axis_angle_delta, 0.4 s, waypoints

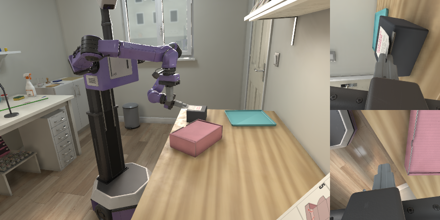R 565 -111 1022, 0 0 -100, 100 0 0, 0. L 516 126 906, 92 27 -28, -27 -8 -96, 0. Base. Camera 1097 -933 1305, -54 78 -33, 83 55 -5

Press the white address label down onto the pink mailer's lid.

right position: 0.0 0.0 0.0
left position: -0.9 -0.3 7.7; rotation: 0.87 -0.41 -0.29 0.1; gripper: 0.0
base: 0.0 0.0 0.0
